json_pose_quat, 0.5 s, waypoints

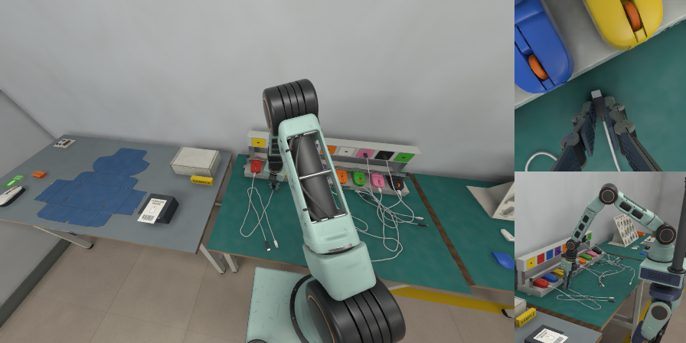R 545 132 22, 16 -4 -99, -23 -97 0, 15. Base. Camera -5 146 771, 65 9 -76, 14 -99 0
{"arm": {"position": [0.545, 0.132, 0.022], "rotation": [0.010, 0.990, -0.115, 0.084], "gripper": 0.015}, "base": [0.000, 0.000, 0.000]}

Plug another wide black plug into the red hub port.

{"arm": {"position": [0.549, 0.143, 0.147], "rotation": [0.002, 0.995, -0.063, 0.077], "gripper": 0.000}}
